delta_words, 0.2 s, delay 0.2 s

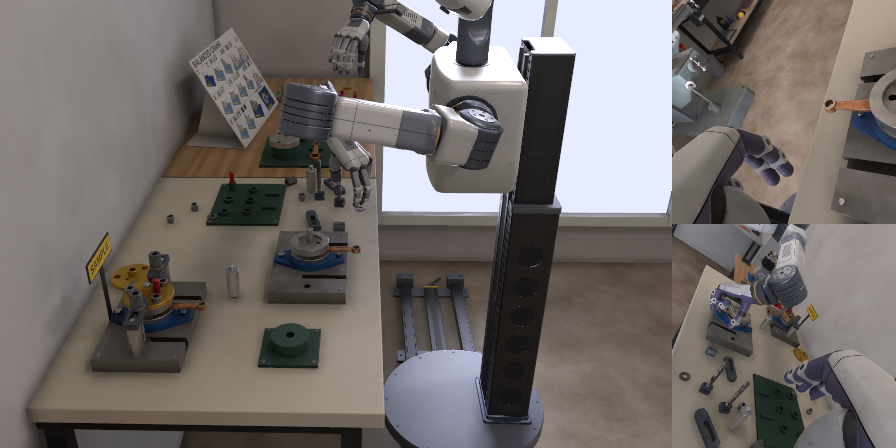R 40 561 1876, -11 95 -28, -36 -30 -88, 96, tips 15 -12 123, 21 106 124, 4 106 125, -13 107 122, -28 104 102. L 19 727 1457, -1 100 -1, -67 0 75, 57, tips 15 -11 124, 24 -83 126, 6 -83 125, -10 -40 66, -21 -39 60. Camera 842, -1 48 88, 100 1 0

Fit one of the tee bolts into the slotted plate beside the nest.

R right 0 tipaway 0t500500500 L left 12 up 19 away 107 tipaway 1 ccw 16 close 1t500500500i500500500m500500500r500500500l500500500
